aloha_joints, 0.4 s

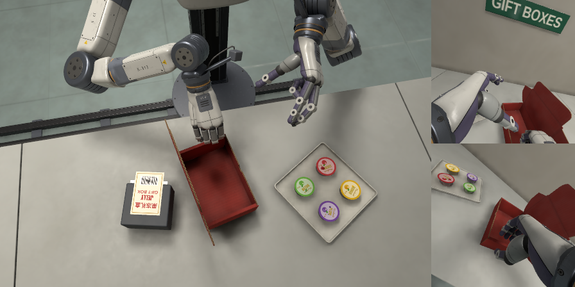R joints 59 33 -55 120 38 -97 61, 528 -84 115, 4 5 -100, 100 9 4, 32, tips 15 23 124, 21 71 125, 4 70 125, -12 71 122, -28 73 109. L joints 53 20 -28 123 27 -88 86, 575 42 306, 39 -72 -58, -92 -35 -18, 96, tips 15 12 123, 23 -106 124, 6 -106 125, -10 -40 67, -21 -39 60. Torso joints 659. Base. Camera 873 -140 883, -36 6 -93, 18 98 -1
[0.921, 0.347, -0.493, 2.155, 0.470, -1.535, 1.498, 1.00, 0.015, 0.012, 0.123, 0.023, -0.106, 0.124, 0.006, -0.106, 0.125, -0.010, -0.040, 0.067, -0.021, -0.039, 0.060, 1.034, 0.571, -0.969, 2.096, 0.665, -1.691, 1.065, 0.34, 0.015, 0.023, 0.124, 0.021, 0.071, 0.125, 0.004, 0.070, 0.125, -0.012, 0.071, 0.122, -0.028, 0.073, 0.109, 0.659, 0.000, 0.000, 0.000]

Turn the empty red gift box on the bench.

[0.920, 0.347, -0.492, 2.156, 0.471, -1.535, 1.497, 1.00, 0.015, 0.012, 0.123, 0.023, -0.106, 0.124, 0.005, -0.106, 0.125, -0.010, -0.040, 0.067, -0.021, -0.039, 0.060, 0.996, 0.612, -0.907, 2.010, 0.773, -1.562, 0.972, 0.34, 0.015, 0.023, 0.124, 0.021, 0.070, 0.125, 0.004, 0.070, 0.125, -0.012, 0.071, 0.122, -0.028, 0.073, 0.109, 0.659, 0.000, 0.000, 0.000]
